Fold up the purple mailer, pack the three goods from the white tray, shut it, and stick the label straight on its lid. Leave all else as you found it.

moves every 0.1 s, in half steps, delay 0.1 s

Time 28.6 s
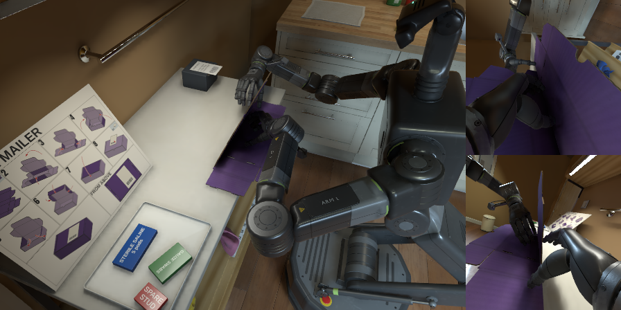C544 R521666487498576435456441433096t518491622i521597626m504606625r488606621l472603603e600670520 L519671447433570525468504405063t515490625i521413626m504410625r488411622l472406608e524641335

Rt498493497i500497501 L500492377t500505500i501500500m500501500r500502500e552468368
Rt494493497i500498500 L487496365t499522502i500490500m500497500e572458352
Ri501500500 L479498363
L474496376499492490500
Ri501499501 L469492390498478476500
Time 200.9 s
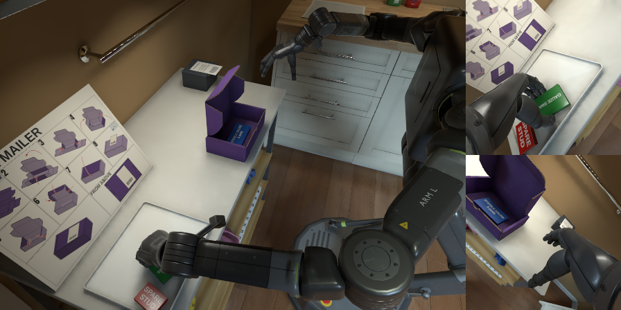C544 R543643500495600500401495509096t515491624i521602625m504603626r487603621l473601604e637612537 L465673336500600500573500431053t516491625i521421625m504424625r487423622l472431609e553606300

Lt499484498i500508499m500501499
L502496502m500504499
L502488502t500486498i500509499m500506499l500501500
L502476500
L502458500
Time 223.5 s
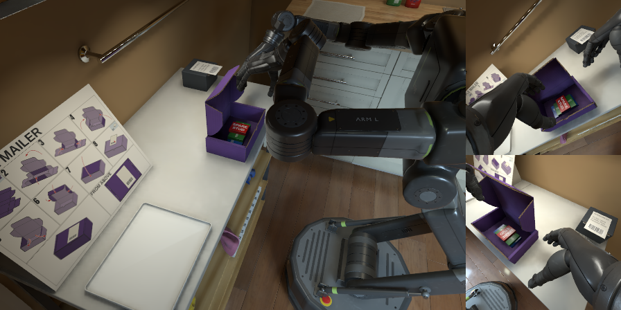C544 R522649496517580442402519498096t515491624i521602625m504603626r487603621l473601604e615620527 L520623454491600504593510464069t515496625i521411625m504411625r488411622l472409609e530593367

R467508493473500493500 L448440547
R488504497490500497500 L420450562500498500500
L396462570500498500500
L394474570500498502500e523470570
L424488545
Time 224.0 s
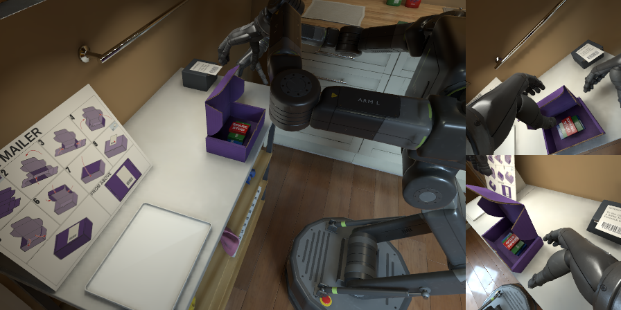C544 R517650495520571433403522495096t515491624i521602625m504603626r487603621l473601604e609621523 L501612469491600503593509465069t515496625i521411625m504411625r488411622l472409609e533585381

L466496517
hold
hold
hold
hold
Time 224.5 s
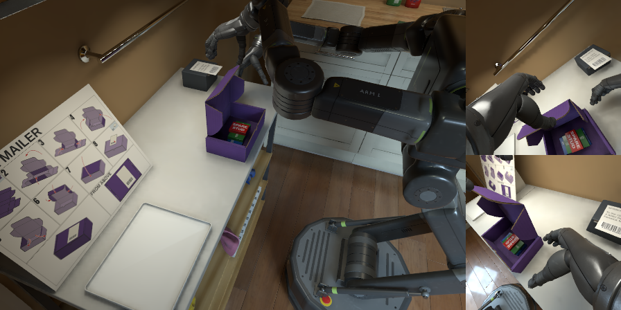C544 R517650495520571433403522495096t515491624i521602625m504603626r487603621l473601604e609620523 L496612471490599503593510465069t515496625i521411625m504411625r488411622l472409609e534584384

hold
hold
R502496496 L502498498
hold
hold
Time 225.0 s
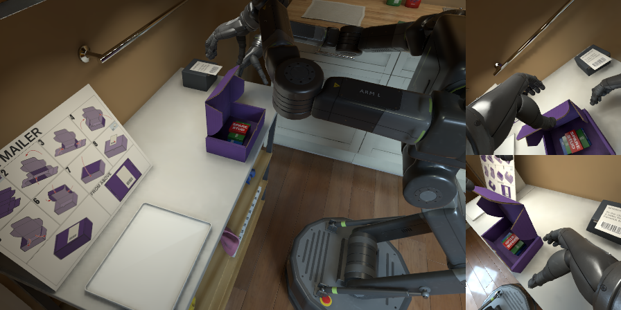C544 R517650495520571433403522495096t515491624i521602625m504603626r487603621l473601604e609620523 L496612472490599503593510465069t515496625i521411625m504411625r488411622l472409609e534584384

hold
Ri500501500
Rt500499500m500501500r500492501l500499500
Rt500498500i501502500m501502500r500464495l501480506
Rt500497499i502503499m502503499r502444473l505451496
Rr503450449l506443468
Rm501502500r504474456l504463451
Rr502494476l502491461
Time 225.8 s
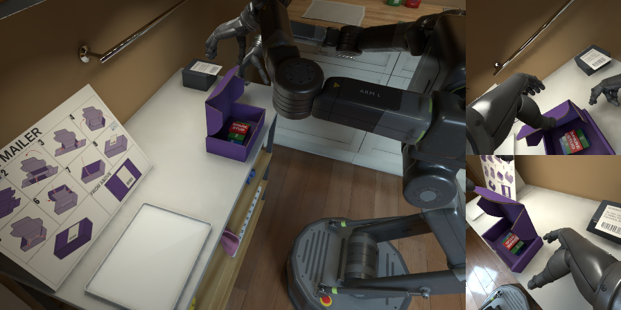C544 R517650495520571433403522495096t515489623i523605624m506605625r490541583l478540588e609620523 L496612472490599503593510465069t515496625i521411625m504411625r488411622l472409609e534584384

Rr500500494l500500485
Rr500500495l500501494
Rr499501495
hold
hold
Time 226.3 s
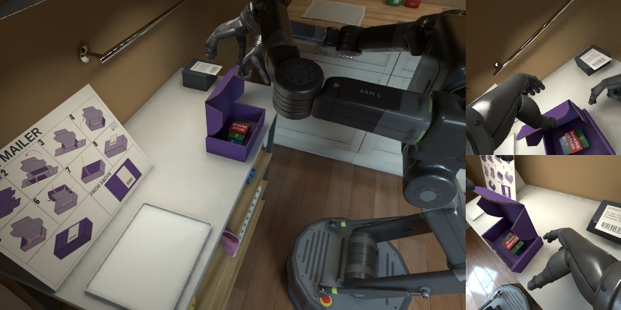C544 R517650495520571433403522495096t515488623i523606624m506606625r490540567l478539560e609620523 L496612472490599503593510465069t515496625i521411625m504411625r488411622l472409609e534584384

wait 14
R482516484 Lt500496500i500505500m500505500r500504500l500505501
R463532469 Lt500491500i500510500m500510500r500510500l500511501
R456540460 Lt500489500i500512500m500512500r500512500l500512500
R464532461 L502498496t500490500i500511500m500511500r500511500l500509499
R478524464500502500500 L502498498t500492500i500505500m500505500r500505500l500503500
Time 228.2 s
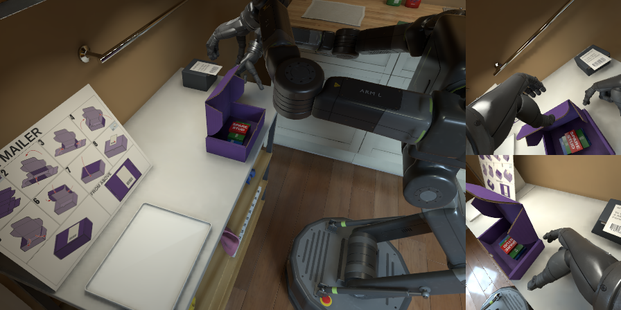C544 R511656490520571433403523495096t515488623i523606624m506606625r490540566l478539559e602622517 L496612472490599503593510465049t515486625i521422625m504422625r488421622l473421609e534584384

R489518467 L502500502t500497500i500503500m500503500r500503500l500502500
R497516472 L499512510t500497500
R504514476 L496524518t500495499i500504500m500503500
R506514479 L496530517t500498500i500501500m500501500
R506512481 L501526510i500499500
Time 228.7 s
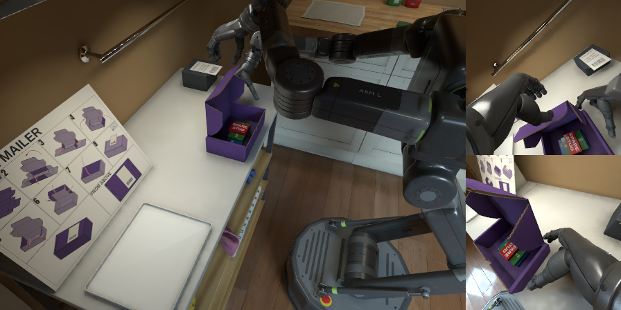C544 R509661483520571432403523496096t515488623i523606624m506606625r490540566l478539559e601625514 L496615475490599503593510465036t515479624i521428625m504427625r488426622l473424609e535586387

R504508483 L512522497i500498500m500499500
R505506487 L529518487i500499500
R503502492 L556524475
L581534466502500502500e487526465
L589544465505500510500t499502500
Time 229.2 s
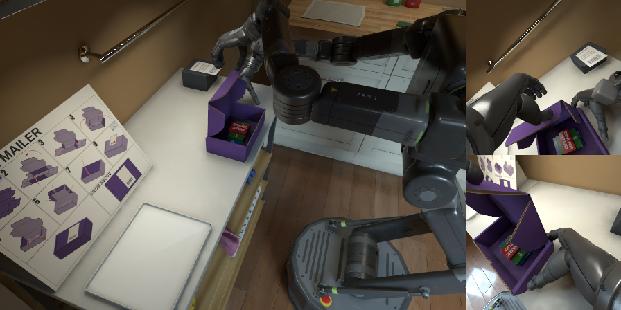C544 R510663481519571432403523496096t515488623i523606624m506606625r490540566l478539559e602626514 L502622473490599504593511465037t516478625i521427625m504427625r488426622l473424609e534591383

L585552466508500521500
L574556471511500533500
L564560474514500539500
L548558481514500539500t500503500
L535556487513500535500e508540499
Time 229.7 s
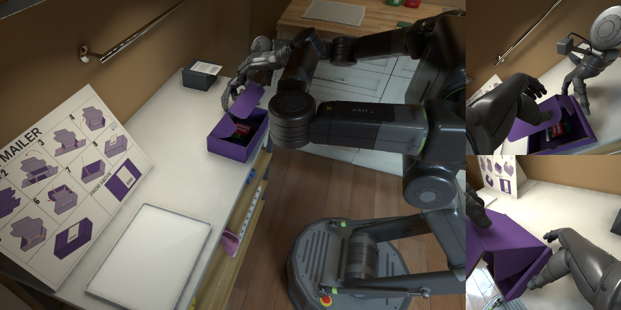C544 R510663481519571432403523496096t515488623i523606624m506606625r490540566l478539559e602627514 L520634466468594512588534467037t514479624i521427625m504427625r488426622l473424609e533601376

L521550492511500531500e508532503
L512544495509500527500t501501500e508528503
L502536498509500527500t501500500e509526505
L492528501510500525500e507520505
L484520504505500514500e504514504
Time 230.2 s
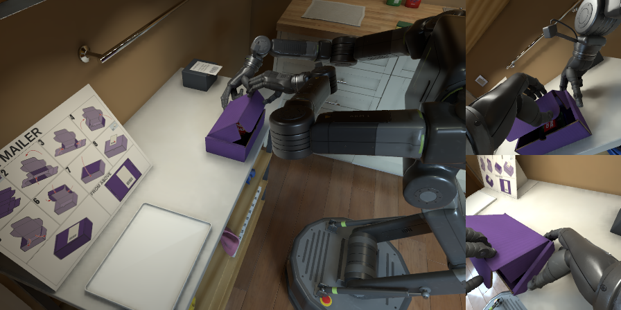C544 R510663481519571432403522496096t515488623i523607624m506606625r490540566l478539559e602627514 L523644465447582520577557471040t515481624i521427625m504426625r488426622l473424609e535608377

Ri501498501 L476516506498500496500t500499500e500504500
L467512509490498475500e498494498
L463510510484498459500t500498500e493484495
Ri500497501 L473504507487500467500
Ri500496501m501499500 L486500501
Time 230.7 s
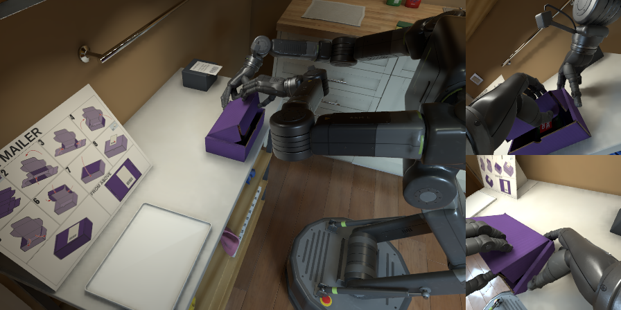C544 R510663481519571432403522496096t515488623i524608624m506607625r490540566l478539559e602627514 L518648467459590515584544469040t515482624i521427625m504427625r488426622l473424609e534606377

Lt500497500
Ri500496501
Rm500499500 Lt500496500
Ri500495502 Li500502500m500501500r500505500l500505500
Lt501492499i500504499m500502499r500506500l500506500
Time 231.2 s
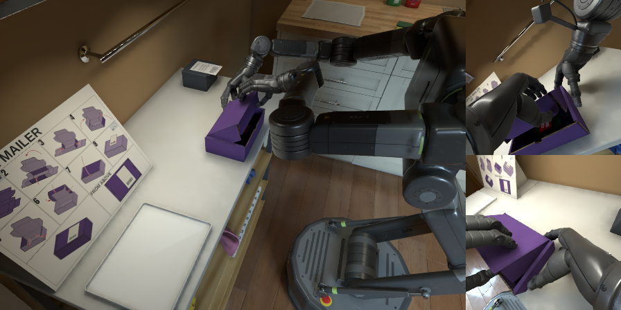C544 R509663481519571432403523496096t515488623i524607623m507607625r490540566l478539559e602627514 L517648467462591514586540468039t515481624i521427625m504427625r488426622l473424609e534606376

Ri500494502
Ri500493502 Lt500493499
Ri500493502 Li500502500m500501500
Ri500493502 Lt500496499i500501500
Ri500492502 Lt500497499
Ri500491502 Lt500499500i500500501m500500501
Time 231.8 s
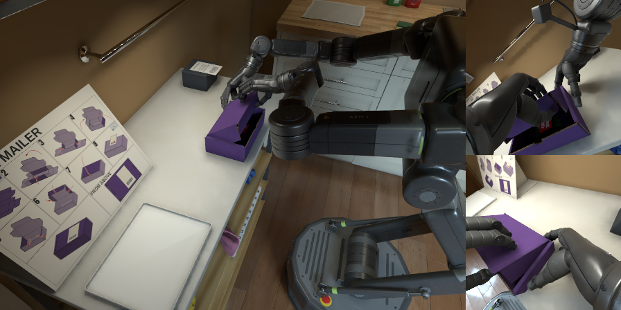C544 R509663481519571432403522496096t515488623i524606624m506606625r490540566l478539559e602627514 L517648467462591514585541468036t515479624i521428625m504428625r488431622l473430609e534606376

Ri500490503
Ri500490503 Li500499500m500499500
Ri499489503 L500504498t500498500
Ri499489503 L506508495502500504500t500499500
Ri500489502 L510514495503500508500
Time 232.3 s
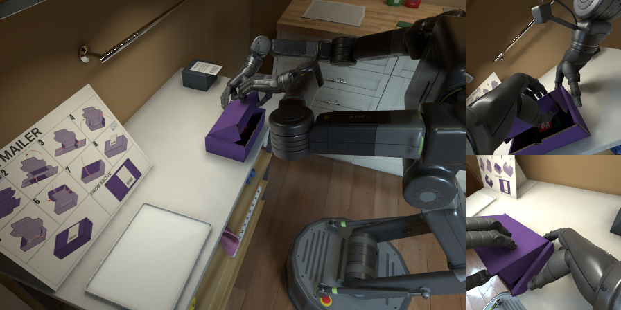C544 R509663481519571432403522496096t515488623i523603625m506606625r490540566l478539559e602627514 L517648467462591514585541468038t515481624i521428625m504427625r488431622l473430609e534607376

Ri500490502 L510516495505498510500t501497500i500501500
L508518495505498510500t501495500i500502500m500501500
L508520495505500510500t501493500
L510522495503500510500
L508524495503500510500t501495499
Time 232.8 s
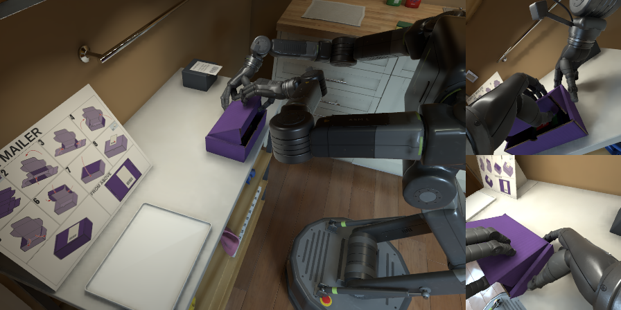C544 R509663481519571432403522496096t515488623i523600626m506606625r490540566l478539559e602627514 L520652467455588517582548469038t514481625i521428625m504428625r488431622l473430609e535610377

L506520495503500508500t501497499i500500499
hold
Lt501496499i500499500m500499500
Ri501492502 Lt501492499i500501500m500500501
Lt501489499i500502500m500501500r500501500
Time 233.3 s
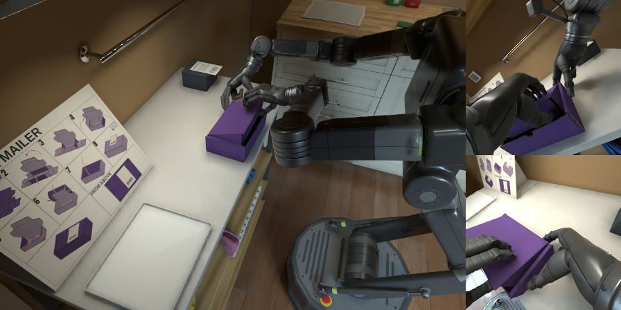C544 R509663481519571432403522496096t515488623i523599626m506606625r490540566l478539559e602627514 L521655466451585518580552470041t514484624i521427625m504427625r488430622l473430609e536612377

hold
Lt501490499
Ri500493501 Lt501492499m500502499
Ri500494501 Li500502500
hold
Lm500502500
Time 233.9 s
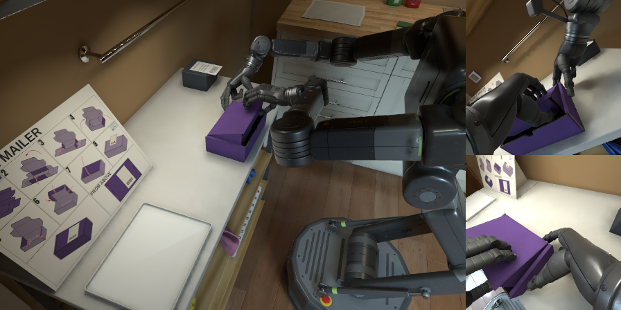C544 R509663481519571432403522496096t515488623i523599626m506606625r490540566l478539559e602627514 L521655466451585518580552470039t514482624i521428625m504427625r488430622l473430609e536612377

hold
hold
Lt500493499
Lt500494499i500501500m500501500
Lt500495499
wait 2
R504494500500500500500t500509501i500498501m500495500 L506500495495502488500t500497500r500501500
R506490503500504500500t500515501i500501500m500489500 L513496491492504477500t500499500i500501500m500501500r500501500e493484491
R507484511t500515501i500502499m500488500 L515494491489504469500t500501500i500499500m500499500r500499500l500499500e491478489
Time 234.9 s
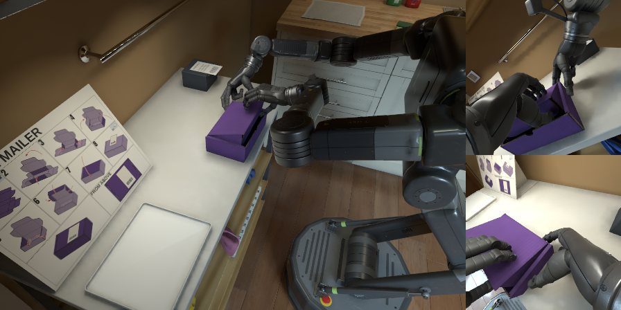C544 R510663481519571432403523497088t516496624i523599626m506601625r490540566l478539559e603627515 L522655466457589516583546468043t514484624i521427625m504426625r488430622l473430609e536611376

R506482518500504500500t499512500i500504499m500488500 L513494491487504467500i500499500m500499500r500499500l500498500
R500478526t499513500m500488500 L511496493486504463500t500499500i500498500m500499500r500498500l500497500
R495476537t500514500m500488500 L510498495484502463500t501500500i500498500m500500499r500498500l500496500
R501470548t500513500m500488500 L508502495484500463500t501506500i500492500m500494500r500489500l500488500
R513464553t500510500m500488500 L506506497487500467500t501505500i500492500m500493500r500489500l500487500
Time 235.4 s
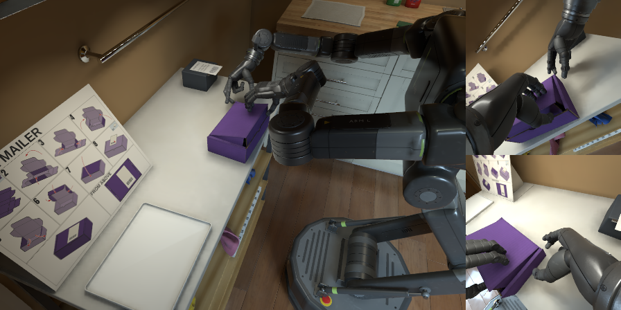C544 R510658489517571432403523499060t515517625i523603625m506581625r490540566l478539559e603624517 L525655464484599506591517462051t515487624i521422625m504420625r488424622l473424609e534608375

R532456561t500509500m500488500 L504510498489500471500t500503500m500494500
R545452566t500508500m500488500e534476539 L504514498492500477500m500495500
R541456566504502502500t501506499i500494502m500496499e536474539 L502516498492500481500
R528464560508504503500t500498500i500499500m500499500 L500516498494500484500m501498500
R503470556521510508500t500501500i500495500m500498500 L500512498
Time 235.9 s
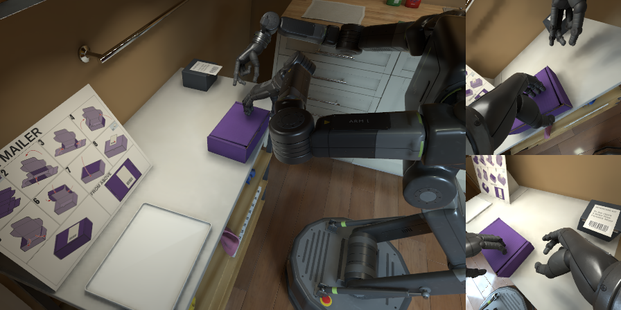C544 R517649503516572433402522500041t515528624i523600626m506568625r490540566l478539559e609619524 L526658464502600499592498462060t515490624i521416625m504414625r488416622l473414609e535608376

R484472562534516515500i500492499 Li500501500
R468474563546520520500i500490499 L502494496m500501501
R460476562552524523500i501490499 L502484496m500502501e496486502
R455480557557526525500i501489500 L502468496
R455482551557526527500i500487500 L500458496m500502500
